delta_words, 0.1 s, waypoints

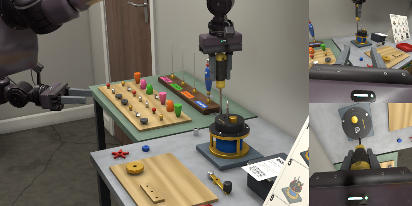R 169 463 1386, 0 100 -1, -97 0 -23, 33. L -227 533 1443, 98 -1 -20, -20 0 -98, 49. Base. Camera 693, -1 36 93, 100 4 0

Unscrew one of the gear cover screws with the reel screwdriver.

R left 1 down 3 near 3 ccw 40 close 33 L right 0 tipaway 0 B500499501
